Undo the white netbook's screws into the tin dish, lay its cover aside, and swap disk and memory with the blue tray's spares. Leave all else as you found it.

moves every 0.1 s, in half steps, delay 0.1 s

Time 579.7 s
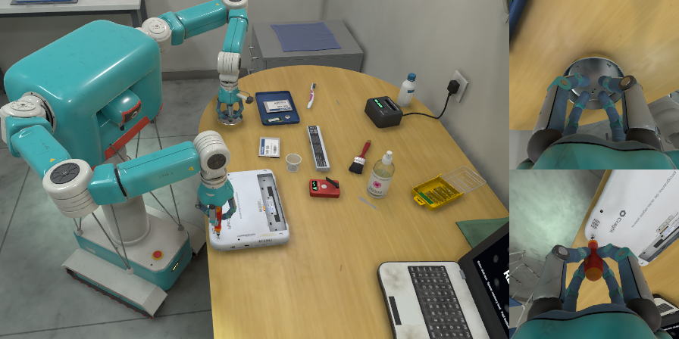C544 R486700416503600499600497496016t500485621i514500622m500514622r484500622e415656397 L490725553500600500514500401022t500517623i518500623m500482623r482500623e493655624

R496504500500380500500i461507464m505460462r539507466e499502497
R494504500500382500500i461507464m505460462r539508466
R496504499500382500500i461507464m505461464r539508466
R497504497500382500500i461507464m505461465r539508466
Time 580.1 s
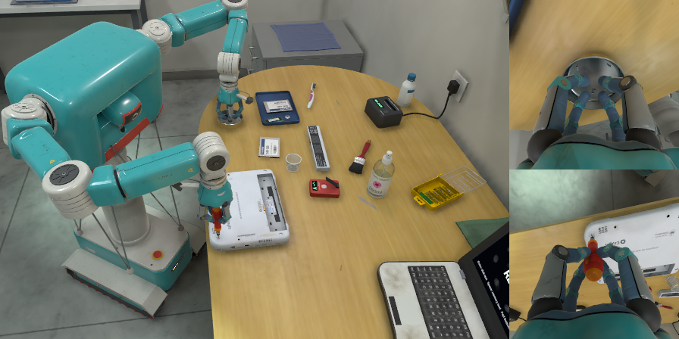C544 R486700416502600501567498574016t500485621i514500622m500514622r484500622e415657397 L489725553500600500514500401022t500517623i518500623m500482623r482500623e493656624

R496504499500380500500i461507464m505461464r539508466e501502503
R498504499500380500500i461507464m505461463r539508465
R499504497500382500500i461507464m505460463r539508465
R499504497500382500500i461507464m505461464r539508466
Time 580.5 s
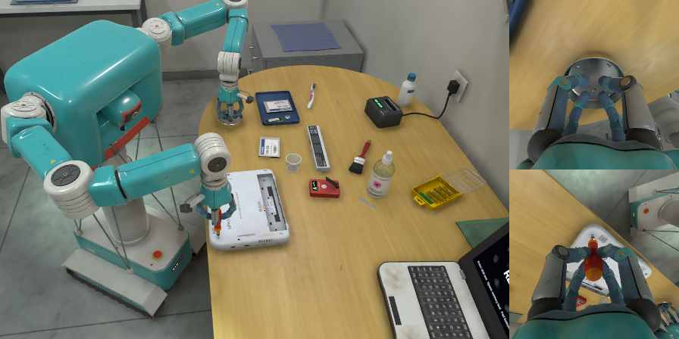C544 R485700415500600502487498599016t500485621i514500622m500514622r484500622e416657397 L490725553500600500514500401022t500517623i518500623m500482623r482500623e493655624

R501504498500380500500i461507464m505461464r539508466
R500504500501380498500i461507464m505461464r539508466e504500501
R500504500501382498500i461507464m505461464r539508466
R498504499500406500500i461507464m505461464r539508465
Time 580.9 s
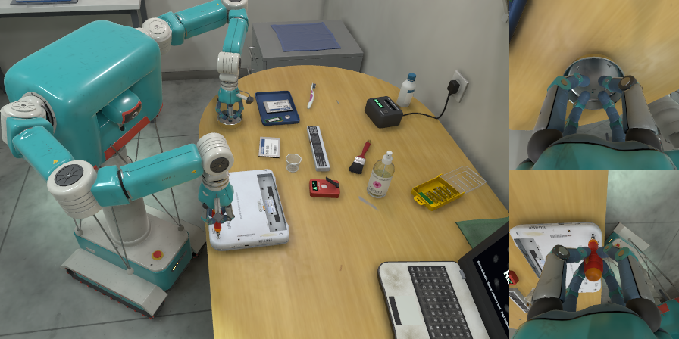C544 R486700415498600502416498554016t500485621i514500622m500514622r484500622e417657398 L490725553500600500514500401022t500517623i518500623m500482623r482500623e493655624

R500504500500452500500i461507464m505461463r539508465
Ri461507464m505461463r539508465
Ri461507464m505461464r539508465
Ri461507464m505461464r539508465
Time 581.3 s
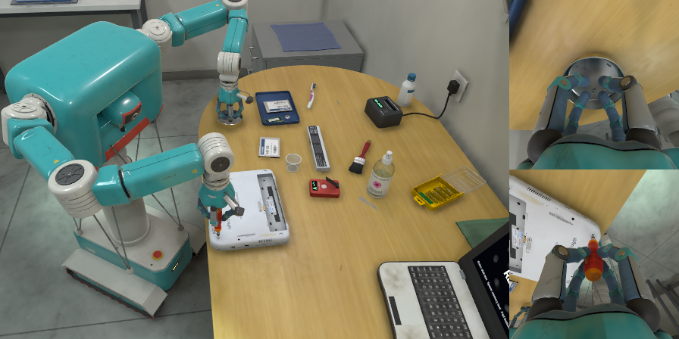C544 R486700415498600501401498514016t500485621i514500622m500514622r484500622e417657398 L490725553500600500514500401022t500517623i518500623m500482623r482500623e493656624

R497502501i461507464m505461464r539508465
R497498501i461507464m505461464r539508465
R498494499i461507464m505461463r539508465
R500492500i461507464m505460463r539508465
R499490502i461507464m505460463r539508465
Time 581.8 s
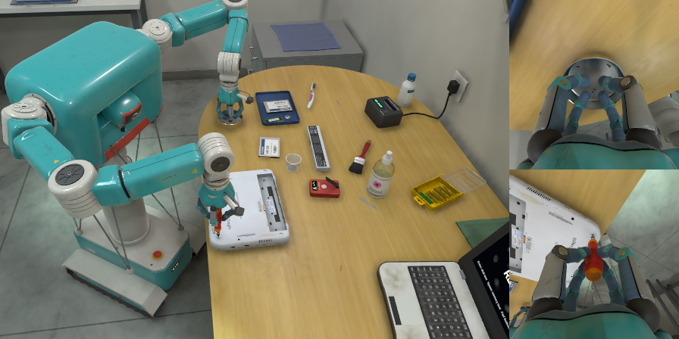C544 R486700415498600501401497514016t500485621i514500622m500514622r484500622e417657398 L490725553500600500514500401022t500517623i518500623m500482623r482500623e493656624

R497486501t500525482i466509472m506465471r534509473
R497482501t500523486i470509479m507469478r530510480
R497482501i470509478m507467474r530510479
R499486502i470509478m506464471r530510480
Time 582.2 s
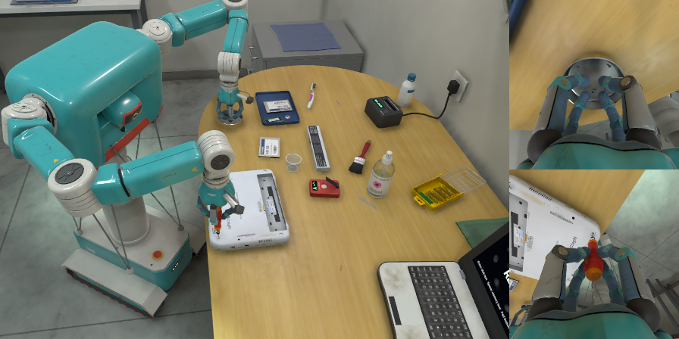C544 R486698415498600501401498514017t500484621i514500622m500515622r484500622e417656399 L490725553500600500514500401022t500517623i518500623m500482623r482500623e493656624

Ri470509477m506464470r530510479
R498496499i470509478m506465471r530510479
Ri470509478m506465471r530509479
Ri470509478m506465471r530509479
R497498501500526500500i470509478m506465471r530509479
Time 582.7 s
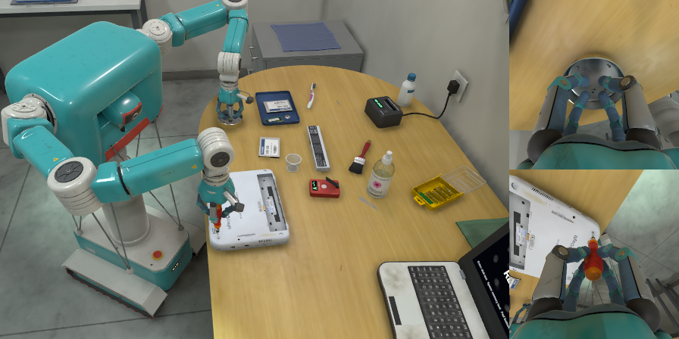C544 R486697415498600501401498514017t500484622i514500622m500514622r484500622e417656399 L490725553500600500514500401022t500517623i518500623m500482623r482500623e493656624

R497502501500572500500i470509478m506465471r530509479
R497502501499606502500i470509478m506465471r530510479
R497500503499616502500t500525484i468508476m506463469r532509477e495494496
R499498504500618500500t500527480i465508471m505461463r535508472
